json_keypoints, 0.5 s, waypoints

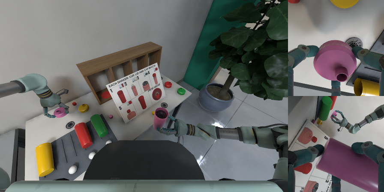R 347 -86 928, 17 98 0, 1 0 100, 56, tips 0 -31 146, 33 19 146, -33 20 146. L 451 553 903, -8 7 -99, -4 -100 -6, 65, tips 0 39 146, 36 -20 147, -35 -21 146. Base. Head 0 48. Camera 103 1 1447, 67 0 -75, 0 -100 0
{"right": {"points": [326.0, -204.2, 928.0, 346.7, -85.8, 890.2, 347.1, -86.1, 966.3], "thumb": [0.0, -31.2, 145.8], "index": [33.2, 19.3, 146.0], "middle": [-33.3, 19.6, 146.1]}, "left": {"points": [460.3, 545.5, 1022.0, 448.9, 511.3, 900.0, 452.6, 595.6, 905.3], "thumb": [0.0, 38.8, 146.3], "index": [35.5, -20.5, 146.5], "middle": [-35.4, -20.7, 146.4]}, "base": [0.0, 0.0, 0.000], "head": [0.000, 0.838]}

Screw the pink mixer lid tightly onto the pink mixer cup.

{"right": {"points": [326.4, -204.4, 927.0, 347.1, -86.1, 896.9, 347.5, -86.4, 958.0], "thumb": [0.0, -23.6, 143.6], "index": [-0.9, 11.3, 132.0], "middle": [1.7, 11.6, 132.1]}, "left": {"points": [454.8, 406.0, 1079.2, 420.2, 392.6, 959.9, 443.2, 458.0, 966.2], "thumb": [0.0, 11.5, 136.1], "index": [-0.3, 0.0, 129.2], "middle": [0.3, 0.0, 129.1]}, "base": [-0.1, 0.0, 0.000], "head": [0.002, 0.838]}
